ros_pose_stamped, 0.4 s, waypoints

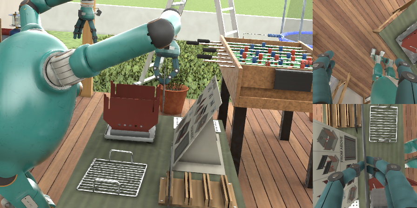R 426 -248 289, -19 -29 -94, -87 49 2, 0, tips 0 -7 145, 12 7 146, -12 7 146. L 348 389 336, 0 1 -100, 26 -97 -1, 126, tips 0 75 145, 12 -74 147, -12 -74 147. Base. Camera -411 -1728 708, 46 84 -29, 88 -46 7
right_pose: {position: {x: 0.4257, y: -0.2478, z: 0.2893}, orientation: {x: 0.497, y: -0.850, z: 0.079, w: 0.159}}
right_gripper: {position: 0.0000}
right_thumb: {thumb_x: 0.0000, thumb_y: -0.0069, thumb_z: 0.1447}
right_index: {index_x: 0.0115, index_y: 0.0074, index_z: 0.1461}
right_middle: {middle_x: -0.0115, middle_y: 0.0068, middle_z: 0.1463}
left_pose: {position: {x: 0.3483, y: 0.3895, z: 0.3356}, orientation: {x: -0.992, y: -0.130, z: 0.001, w: 0.003}}
left_gripper: {position: 0.1261}
left_thumb: {thumb_x: 0.0000, thumb_y: 0.0751, thumb_z: 0.1454}
left_index: {index_x: 0.0115, index_y: -0.0740, index_z: 0.1466}
left_middle: {middle_x: -0.0115, middle_y: -0.0740, middle_z: 0.1466}
base: {forward: 0.0000, left: 0.0000, turn_left: 0.000}

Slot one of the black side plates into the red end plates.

right_pose: {position: {x: 0.4742, y: -0.1110, z: 0.3120}, orientation: {x: 0.497, y: -0.850, z: 0.074, w: 0.160}}
right_gripper: {position: 0.0003}
right_thumb: {thumb_x: 0.0000, thumb_y: 0.0169, thumb_z: 0.1301}
right_index: {index_x: 0.0115, index_y: -0.0110, index_z: 0.1367}
right_middle: {middle_x: -0.0115, middle_y: -0.0123, middle_z: 0.1360}
left_pose: {position: {x: 0.3480, y: 0.3898, z: 0.3353}, orientation: {x: -0.992, y: -0.130, z: 0.001, w: 0.002}}
base: {forward: -0.0002, left: -0.0001, turn_left: 0.000}
